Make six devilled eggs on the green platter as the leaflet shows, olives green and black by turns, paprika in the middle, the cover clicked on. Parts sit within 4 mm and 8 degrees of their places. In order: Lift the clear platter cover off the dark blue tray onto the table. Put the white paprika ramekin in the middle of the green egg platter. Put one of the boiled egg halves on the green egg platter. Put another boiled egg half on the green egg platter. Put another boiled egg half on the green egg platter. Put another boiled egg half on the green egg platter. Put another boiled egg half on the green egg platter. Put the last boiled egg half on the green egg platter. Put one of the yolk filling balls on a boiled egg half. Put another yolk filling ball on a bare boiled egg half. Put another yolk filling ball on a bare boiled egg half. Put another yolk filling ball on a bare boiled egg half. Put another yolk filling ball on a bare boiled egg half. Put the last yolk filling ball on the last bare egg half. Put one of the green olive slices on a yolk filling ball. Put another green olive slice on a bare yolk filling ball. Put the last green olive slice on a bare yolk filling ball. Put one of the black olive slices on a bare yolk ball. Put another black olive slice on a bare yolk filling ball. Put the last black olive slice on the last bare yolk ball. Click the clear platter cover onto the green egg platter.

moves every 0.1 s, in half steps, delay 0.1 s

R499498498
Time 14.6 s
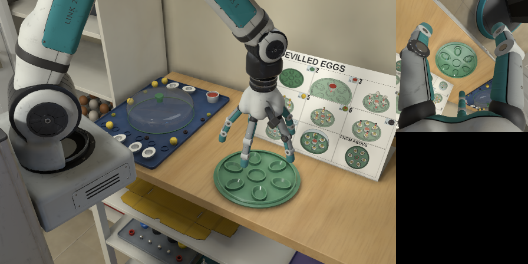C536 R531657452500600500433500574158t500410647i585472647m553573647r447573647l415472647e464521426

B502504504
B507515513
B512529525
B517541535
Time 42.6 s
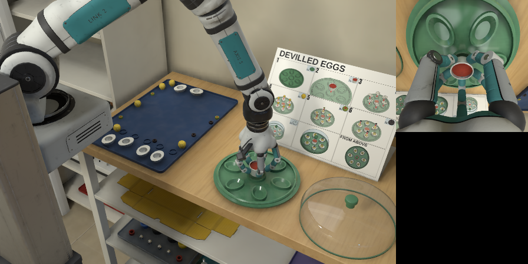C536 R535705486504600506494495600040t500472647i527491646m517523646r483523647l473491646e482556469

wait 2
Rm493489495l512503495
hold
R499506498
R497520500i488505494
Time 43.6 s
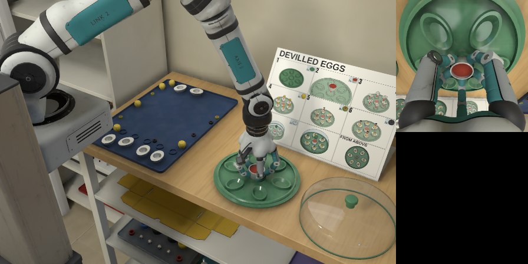C536 R535709486504600506494495600041t500472647i527491647m517524646r483523647l473491647e483558470

Rt500499499i501500499m500501499r499500499l499500499
Rt500499499m501501499r499500499
Rt500495500i505498500m503504500r497504500l495498500
Rt500494500i506498500m504505500r496505500l494498500
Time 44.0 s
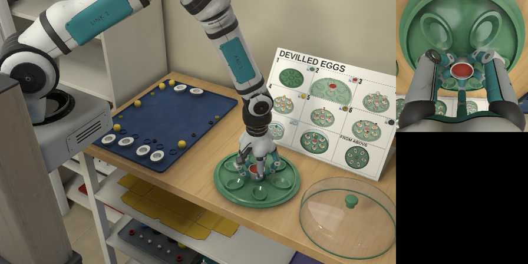C536 R535709486504600506494495600045t500470646i529491646m518525646r482525647l471491646e483558470

Rr497504500l495498500
Ri502499500m502501500
Ri501500500
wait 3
R497474500
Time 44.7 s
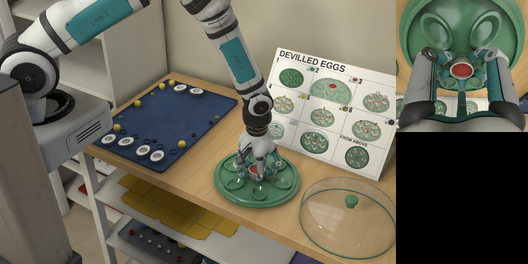C536 R535709486504600506494495600056t500464647i534489646m521529646r479529647l466489646e483558470

R491450502t500498500i502499500m501502501r499502500l498500500
R459448516t500497500
R422460531498500501500i502499500
R404474540498502501500
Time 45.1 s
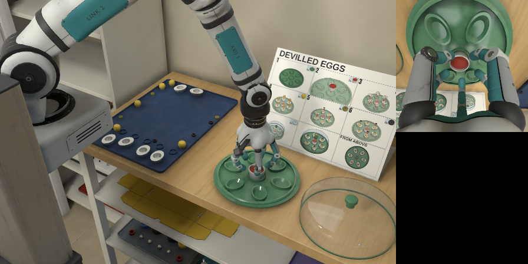C536 R532702488504600506494494600059t500463647i535489646m522530647r478530647l464489646e479551470

R399486541
R397492541498504501500
R397496541498504504500
R398498543498504504500
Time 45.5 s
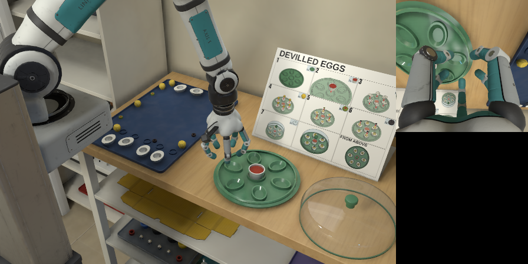C536 R513698496504600505496496600060t500461647i536488646m522531647r478531647l464489646e469542477

R399498541
R398498540500504503500
R398498540500504503500
R399498541498504501500
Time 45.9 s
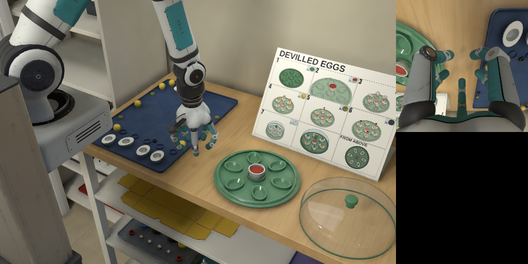C536 R488698507503600503499497600060t500461647i536488646m522531647r477531647l464489646e460538486

R399498541498504501500
R397500541500504503500
R397500541500504503500
R399500541498504504500
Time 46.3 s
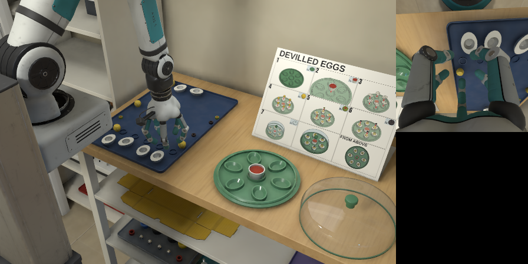C536 R466698516502600502502498600060t500461647i536488646m522531647r478531647l464489646e448536496

R399500541
R401504540500504503500
R404510537
R426520530
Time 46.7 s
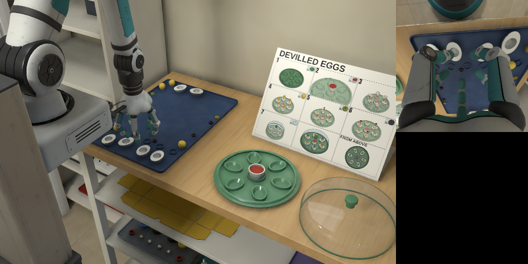C536 R444698526501600500505500600060t500461647i536488646m522531647r478531647l464489646e434536505

R451524519
R478516508
R494504502
hold
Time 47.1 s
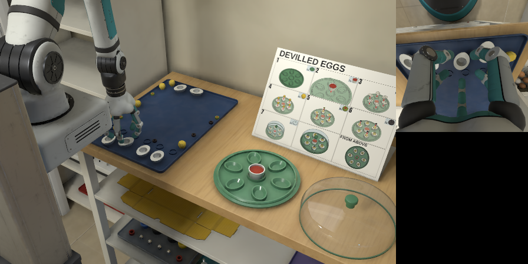C536 R432703531500600500506500600060t500461647i536488646m522531647r478531647l464489646e427540512

R500498497
hold
hold
hold
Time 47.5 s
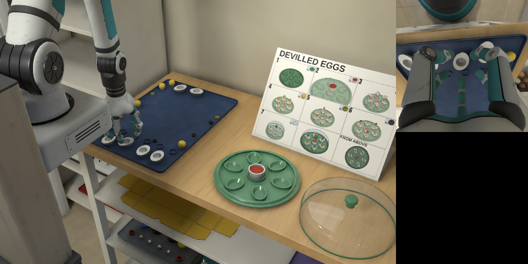C536 R432703531500600500506500600060t500461647i536488646m522531647r478531647l464489646e427540512

R503498497
hold
hold
hold
R503518497500502500500
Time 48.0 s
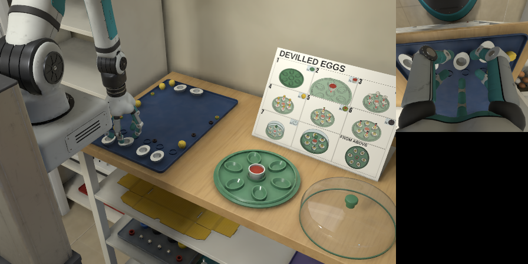C536 R432703531500600500506500600060t500461647i536488646m522531647r478531647l464489646e427540512

R504538499500504500500
R504542499500504500500
R503532500
R500516497
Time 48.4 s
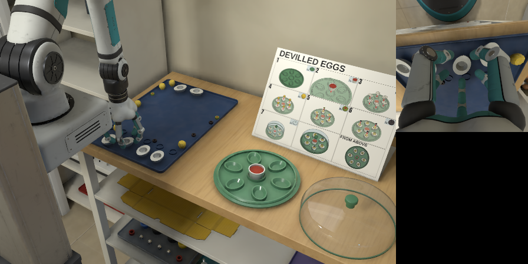C536 R433709531500600500508500600060t500461647i536488646m522531647r478531647l464489646e429546517

hold
hold
Rt500502500i499500500m498498500r501498500l501500500
Rt500505500i496501500m496495500r503495500l504501500
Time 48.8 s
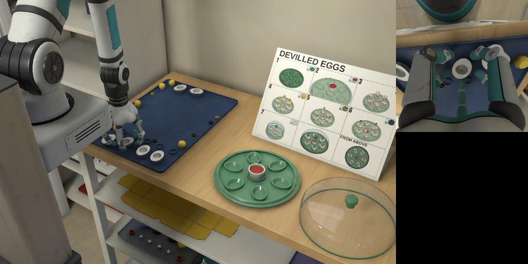C536 R433711531500600500508500600060t500461647i536488646m522531647r478531647l464489646e429548518

Rt500505500
Rt500505500i496502500m497495500r503496500l504501500
Rt500505500i496502500m497495500r504496500l504501500
Rt500505500i496502500m497495500r504496500l504501500
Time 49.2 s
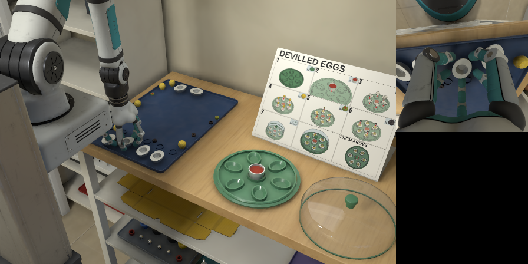C536 R433711531500600500508500600050t500466647i533489646m519526647r480527647l467490646e429548518

Rt500505500i496501500m496495500r504495500l504501500
Rt500505500i500499500m496495499r501499499l504501500
Rt500500499m496495499l504501500
Rm499499500l504502500
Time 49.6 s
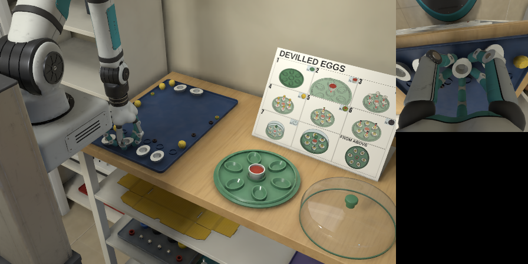C536 R433711531500600500508500600040t500471647i531490647m515521647r483524648l472491646e429548518

Rl505502500
Rt500505499i496502499m497496498r502496499l503501499
Ri494502498m496495497r503496498l503501498
hold
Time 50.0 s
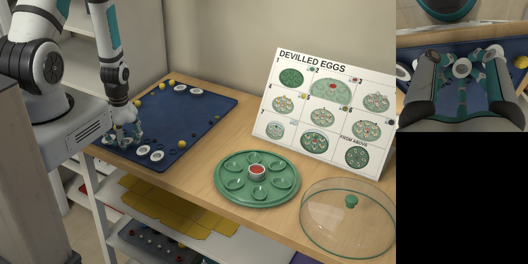C536 R433711531500600500508500600040t500470646i531489647m515520647r483524647l474492647e429548518

hold
R502480496
R508462494m498495498
R533452478
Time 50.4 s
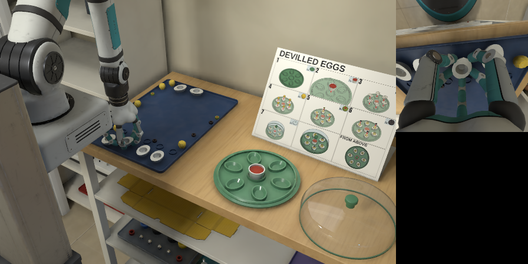C536 R433710531500600500508500600038t500471647i530490646m514520647r483524646l474491646e429546517

R562452459
R583464447
R592478442500502500500
R593488439
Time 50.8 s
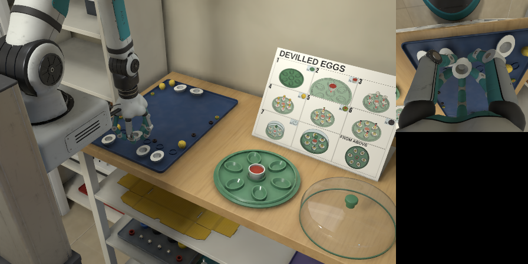C536 R445701524500600501508499600038t500471647i530490646m514519647r483524646l474491646e436538506

R594492438
R595496440499502498500
R595498440
R597498438500502500500
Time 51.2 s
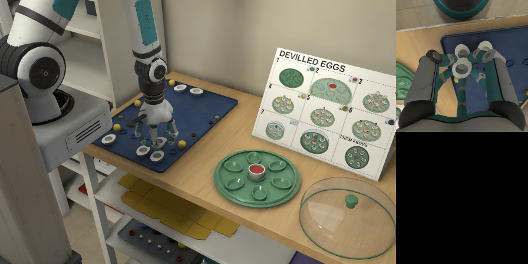C536 R465699511500600500509500600038t500471647i530490646m514519647r483524646l474491646e450537495

R597498438
R594500438499502498500
R595500440499502498500
R595500440499502498500
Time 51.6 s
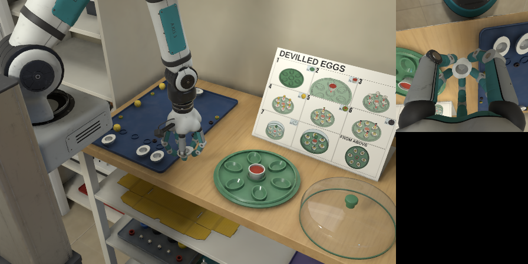C536 R486699498499600501511499599038t500471647i530490646m514519647r483524646l474491646e462538483

R595500440499502498500
R594502441499502498500r502498500l504500499
R590502442
R572508452
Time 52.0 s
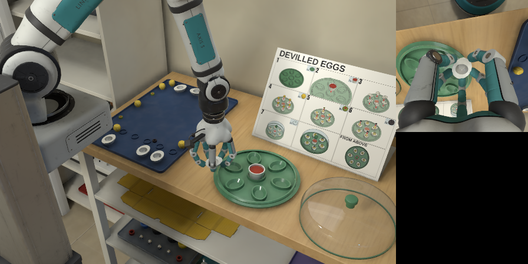C536 R507699485499600501512499599038t500471647i530490646m514519647r483524646l474491646e471542472

R550510467
R526506484
hold
hold
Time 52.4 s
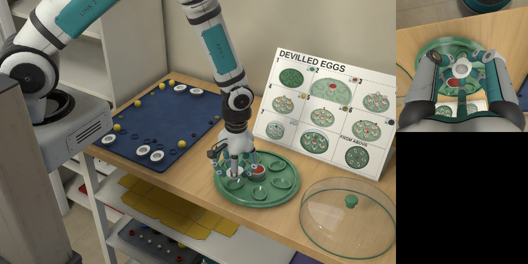C536 R519701477499600500512500599039t500471647i530490646m514519647r483524647l474491647e476546466

hold
hold
hold
R497498500
R496498501
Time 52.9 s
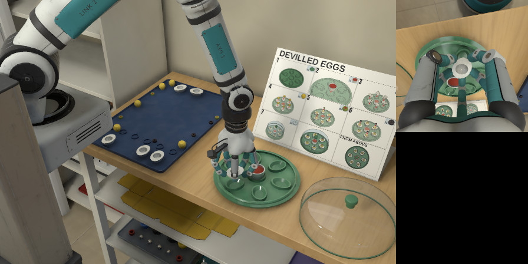C536 R519701477500600500512500599039t500471647i530490646m514519647r483524647l474491647e476546467

hold
hold
hold
R497522500500504500500
R497542500500506500500
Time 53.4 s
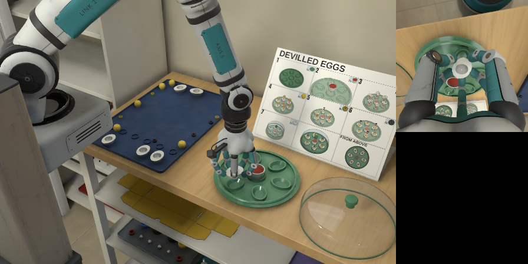C536 R518701477500600500512500599039t500471647i530490646m514519647r483524647l474491647e476546467

R499542498
R502528499t500503499i496500499m499496499l503501499
R499512498t500501500i499500500m500499500r501499500l501500500
R497502500t500499500i501500500m500501500r500501500l499500500
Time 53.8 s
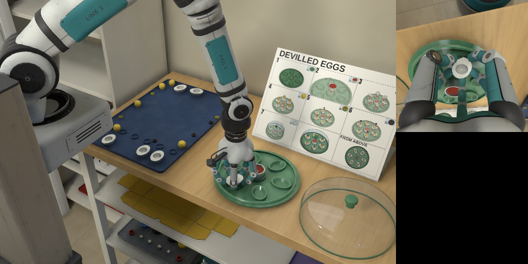C536 R519709477500600500515500599039t500471647i530490646m514519647r483524647l474491647e480553468

R497498500r499501500
Rt500499500i501500500m500501500
Rt500499500m501501500r499501500l499499500
Rt500497500i503499500m502502500r498503500l497499500
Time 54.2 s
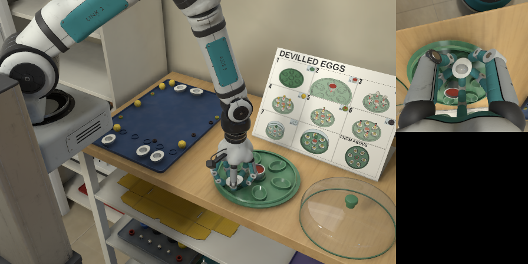C536 R518710477500600500515500599041t500470647i532490647m515521647r482525647l473491647e480553468

Rt500495500i505498500m505506500r497504500l494498500
Rm505507500
Ri502499500
hold
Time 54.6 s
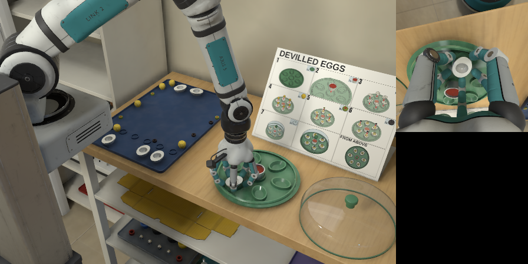C536 R518710477500600500515500599051t500465647i536488647m518525647r480528647l468489647e480553468

Ri498501500
hold
Ri498501500
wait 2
R497476503
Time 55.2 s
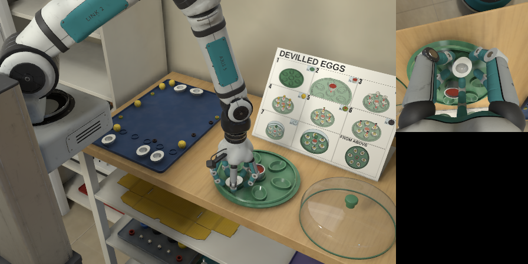C536 R518710477500600500515500599054t500465647i534489647m520528647r479529647l467489647e480553468

R495456512m501501500l499500500
R483456545500502500500t500497500i503499500m502503500r498502500l497499500
R472470580500504500500
R466482598500506500500
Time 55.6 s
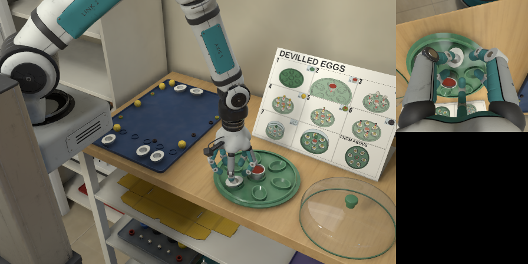C536 R516702484500600500516500599057t500463647i535488647m521530647r479530647l465488647e476548470

R466490600500510500500i501500500
R468496599500512500500l499500500
R466498598501512502500
R468498599503514500500
